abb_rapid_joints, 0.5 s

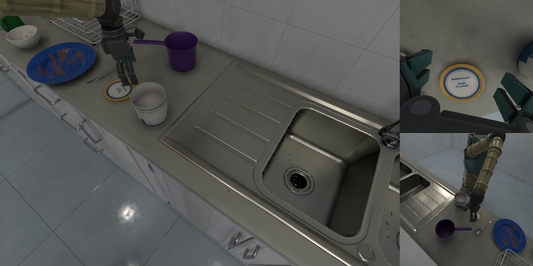R joints 131 -8 -34 81 -147 63 57, 848 -414 72, 0 -1 -100, -100 4 0, 112. Torso joints 478. Camera 224 -501 557, 53 -15 -84, -27 -96 0
MoveAbsJ [131.4,-8.0,-33.9,80.6,-146.9,62.6,56.6], vmax, fine, tool0;
g_MoveTo 111.9;
Set_torso [477.9];

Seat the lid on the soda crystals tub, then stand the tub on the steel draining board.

MoveAbsJ [129.7,-7.5,-32.9,80.1,-146.8,60.8,55.5], vmax, fine, tool0;
